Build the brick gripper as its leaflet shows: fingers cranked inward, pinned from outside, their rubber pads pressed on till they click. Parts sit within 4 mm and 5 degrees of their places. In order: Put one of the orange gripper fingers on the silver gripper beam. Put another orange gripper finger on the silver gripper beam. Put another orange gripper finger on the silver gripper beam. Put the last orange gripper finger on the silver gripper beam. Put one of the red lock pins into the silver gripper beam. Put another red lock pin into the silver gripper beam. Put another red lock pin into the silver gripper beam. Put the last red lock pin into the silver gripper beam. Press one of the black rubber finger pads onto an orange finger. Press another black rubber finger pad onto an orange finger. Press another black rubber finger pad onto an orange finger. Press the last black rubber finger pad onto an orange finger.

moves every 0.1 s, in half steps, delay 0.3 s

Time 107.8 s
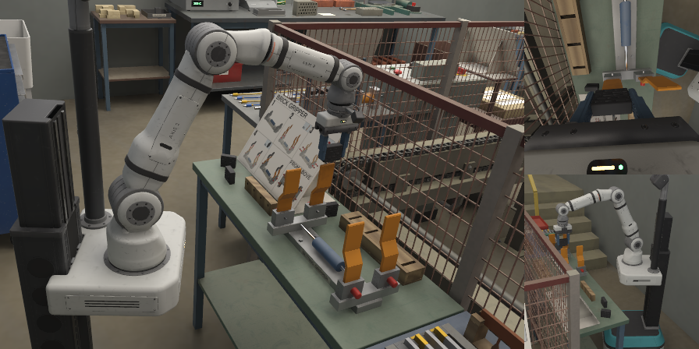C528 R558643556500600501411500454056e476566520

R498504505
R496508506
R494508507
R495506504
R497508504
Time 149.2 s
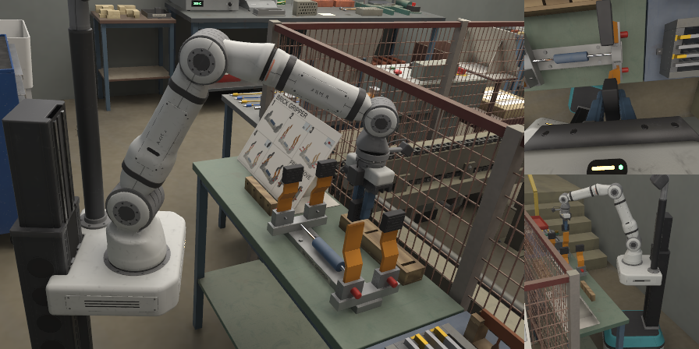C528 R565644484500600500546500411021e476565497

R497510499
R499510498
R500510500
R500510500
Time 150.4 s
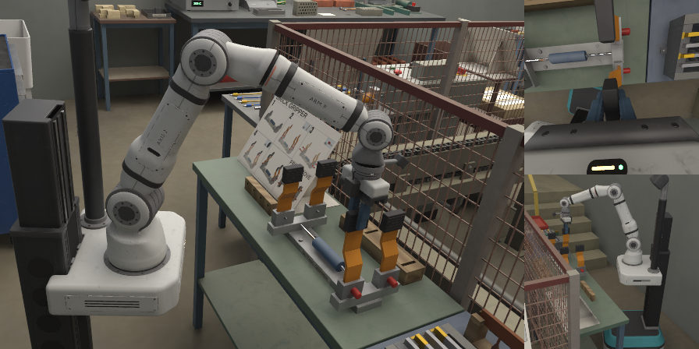C528 R564651484500600500546500411021e477565496

R499510498
R500510500
R500510500
R500512500
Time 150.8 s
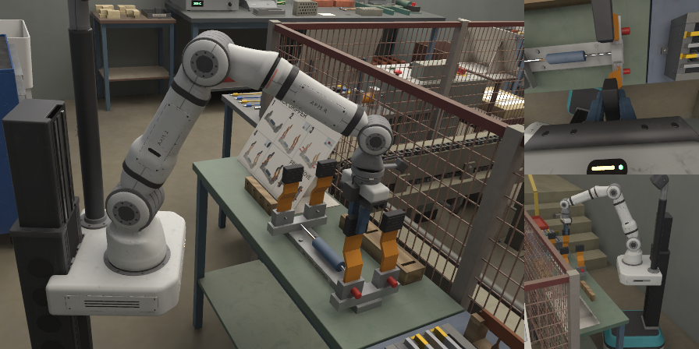C528 R565653483500600500546500411021e478566496

R500512500
R500510500
R500510500
R500512500
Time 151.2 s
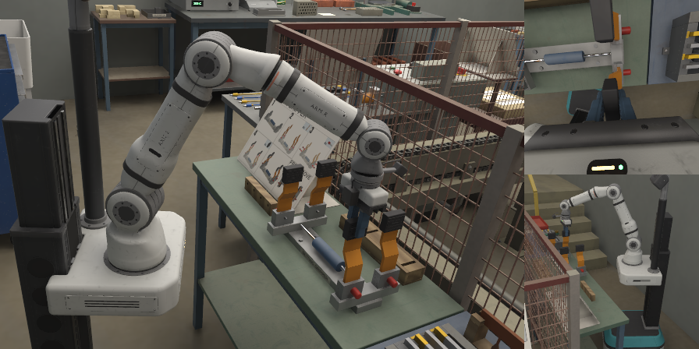C528 R565656483500600500546500411021e479566496

R500512500
R499512498
hold
hold
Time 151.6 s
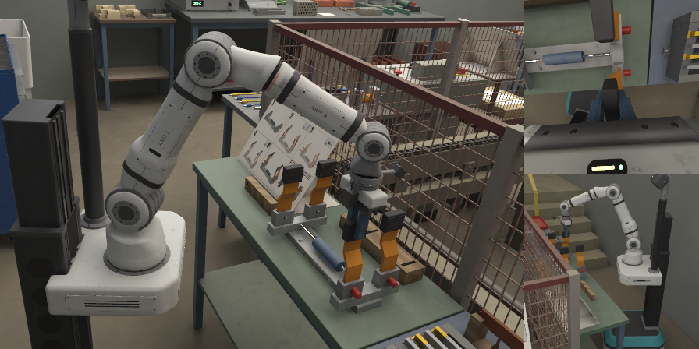C528 R565656483501600499546499411021e479566496

R500508500503500501500
R500504500504500503500
R500502500506500504500
R498500501508500503500
hold
R497500504
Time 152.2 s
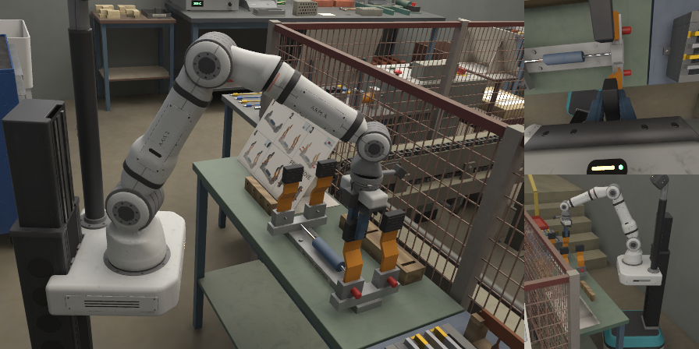C528 R565656483500600500546500411021e479566496

R497500504501500502500
R497502504500500500500
R499502503500500500500
hold
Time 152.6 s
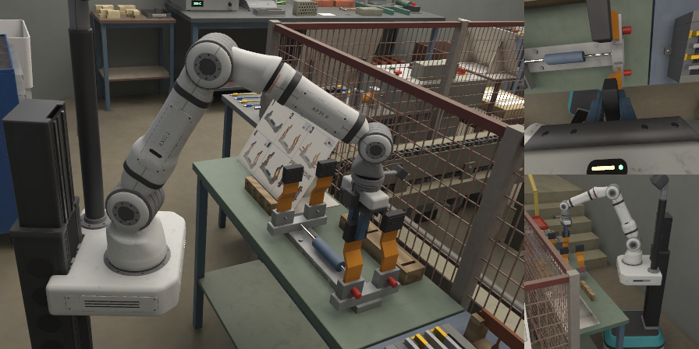C528 R565656483500600501546501411021e479566496

hold
R498502501500500500517
hold
hold
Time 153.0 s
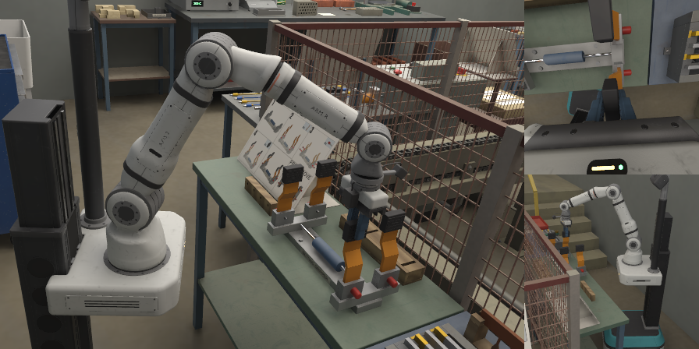C528 R565656483500600500546500411021e479566496

hold
hold
hold
R500492500
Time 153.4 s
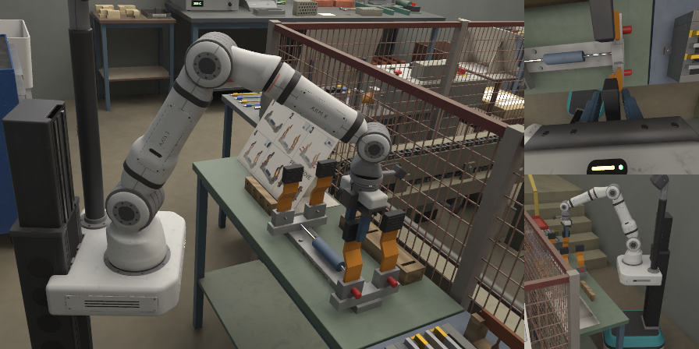C528 R564657483500600500546500411038e479566496

R500482500
R500466500
R500448500
R488438497
R466438494
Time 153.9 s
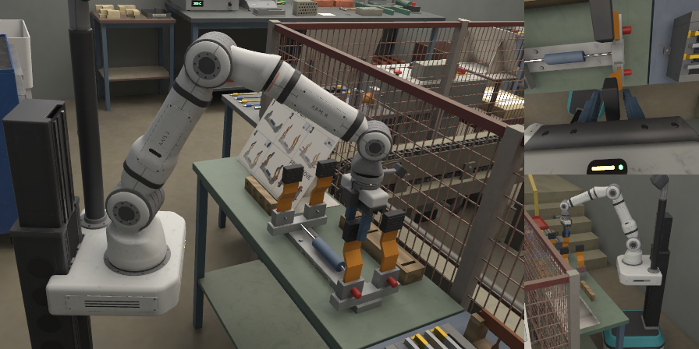C528 R564654483500600500546500411038e478566496

R439440488
R413444483
R405450480
R415456482
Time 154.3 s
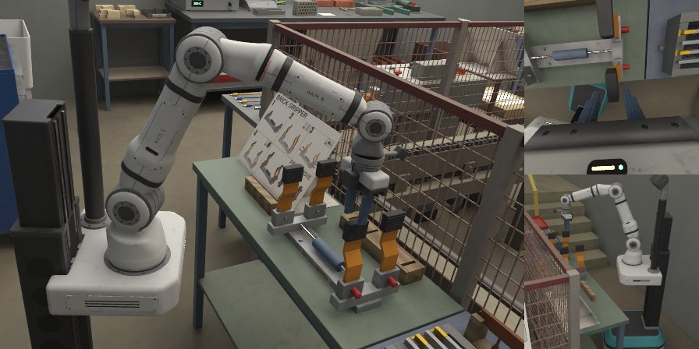C528 R560641482500600500546500411038e469562497

R436468486
R458482486
R477492489
hold
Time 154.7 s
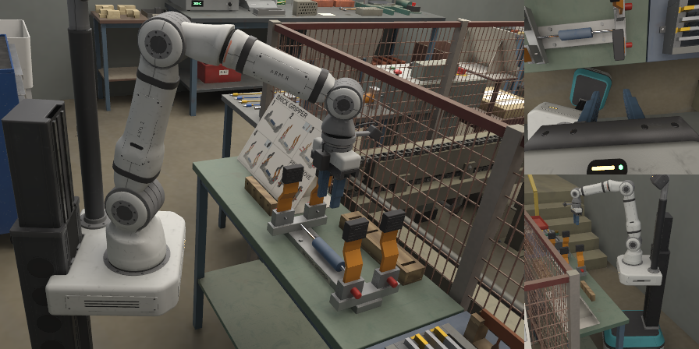C528 R540631478500600501546500411038e451558499

hold
hold
hold
hold
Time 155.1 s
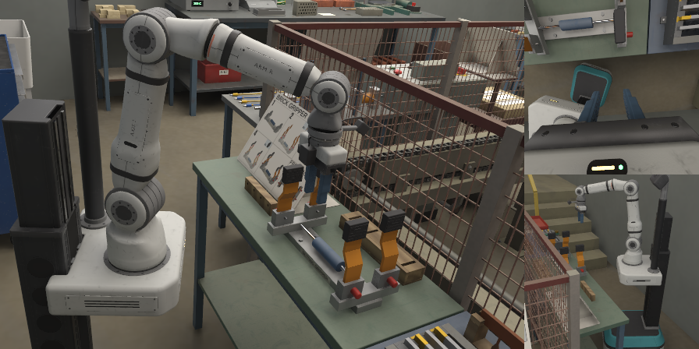C528 R537630477500600500546500411038e449557499

hold
hold
hold
hold
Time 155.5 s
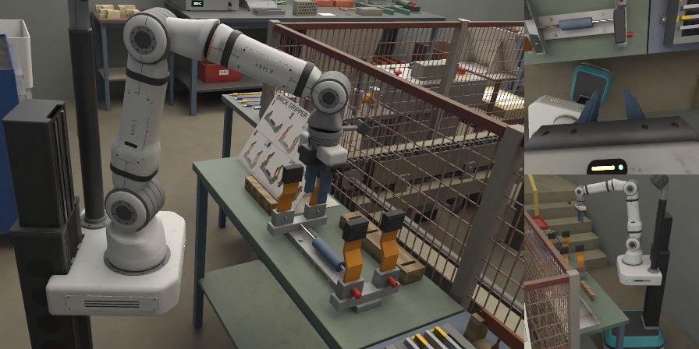C528 R537630477500600500546500411038e449557499

hold
hold
hold
hold
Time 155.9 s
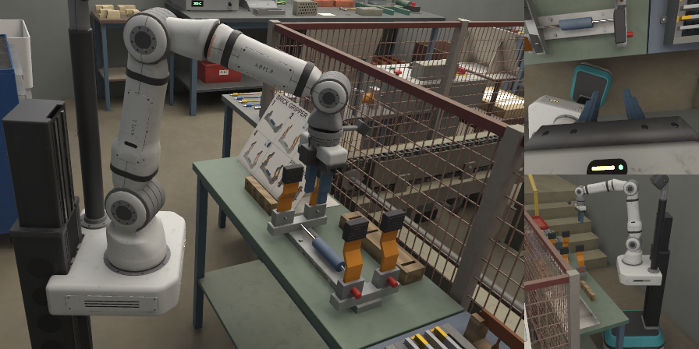C528 R537630477500600500546500411038e449557499

done
